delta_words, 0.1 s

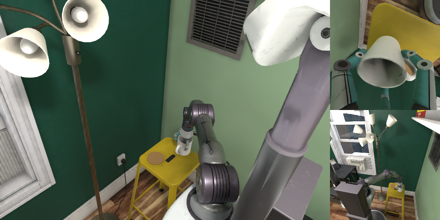R 164 897 935, -1 99 15, -79 9 -61, 72, tips 0 -45 123, 35 20 123, -36 21 123. Camera 1653, 4 59 81, 100 -6 0

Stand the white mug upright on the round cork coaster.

R left 48 up 1 near 8 tipnear 1 ccw 5 close 15t500517498i475486492m526484492
